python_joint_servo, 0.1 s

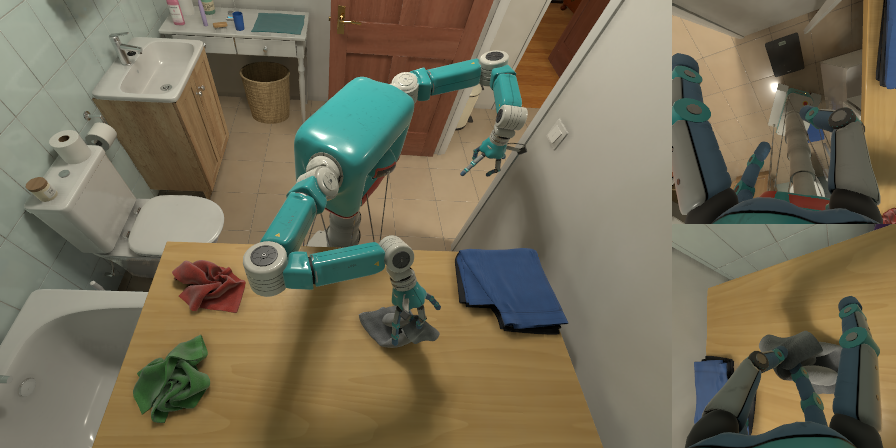R joints 48 96 -37 128 66 -77 -109, 455 -437 1068, 58 -22 -79, -74 27 -62, 2, tips 0 -4 124, 77 0 122, 0 12 126, -75 0 122. L joints 94 64 -73 112 -75 90 39, 417 210 1060, 0 0 -100, 87 -49 0, 50, tips 0 32 123, 96 0 108, 0 -32 123, -96 0 108. Torso joints 449. Base. Camera 393 -787 1881, -28 50 -82, 84 54 4
right.servo_j([0.838, 1.681, -0.647, 2.227, 1.158, -1.337, -1.894])
right.gripper.move(0.002)
right.move_thumb(0.000, -0.004, 0.124)
right.move_index(0.077, 0.000, 0.122)
right.move_middle(0.000, 0.012, 0.126)
right.move_ring(-0.075, 0.000, 0.122)
left.servo_j([1.633, 1.109, -1.281, 1.949, -1.311, 1.579, 0.676])
left.gripper.move(0.050)
left.move_thumb(0.000, 0.032, 0.123)
left.move_index(0.096, 0.000, 0.108)
left.move_middle(0.000, -0.032, 0.123)
left.move_ring(-0.096, 0.000, 0.108)
torso.move(0.449)
base.move(0.000, 0.000, 0.000)

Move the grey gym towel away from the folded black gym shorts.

right.servo_j([0.806, 1.640, -0.678, 2.177, 1.086, -1.302, -1.901])
right.gripper.move(0.000)
right.move_thumb(0.000, 0.022, 0.105)
right.move_middle(0.000, -0.026, 0.096)
left.move_index(0.096, 0.000, 0.109)
